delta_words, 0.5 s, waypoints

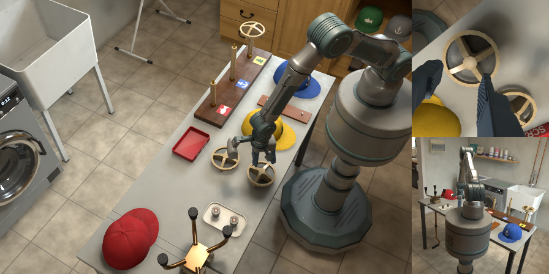R 202 1321 876, 1 100 1, -99 2 -15, 56. Base. Camera 1422, 0 80 61, 100 0 0

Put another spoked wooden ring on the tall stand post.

R right 1 down 68 near 9 tipleft 1 B500500500
